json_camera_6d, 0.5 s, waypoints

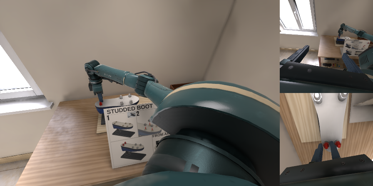R -240 35 697, -1 80 60, 32 57 -75, 24. L -374 148 -137, -15 -19 97, 99 4 16, 110. Base. Head -54 38. Camera 632, 0 -79 -62
{"right": {"position": [-0.240, 0.035, 0.697], "rotation": [0.947, -0.186, 0.260, 0.320, 0.573, -0.754], "gripper": 0.024}, "left": {"position": [-0.374, 0.148, -0.137], "rotation": [0.068, -0.982, -0.178, 0.986, 0.038, 0.164], "gripper": 0.110}, "base": [0.000, 0.000, 0.000], "head": [-0.943, 0.663]}

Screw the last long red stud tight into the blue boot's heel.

{"right": {"position": [-0.240, 0.035, 0.696], "rotation": [0.621, -0.474, 0.624, 0.784, 0.382, -0.490], "gripper": 0.024}, "left": {"position": [-0.374, 0.148, -0.137], "rotation": [0.068, -0.982, -0.178, 0.986, 0.038, 0.164], "gripper": 0.110}, "base": [0.000, 0.000, 0.000], "head": [-0.943, 0.663]}
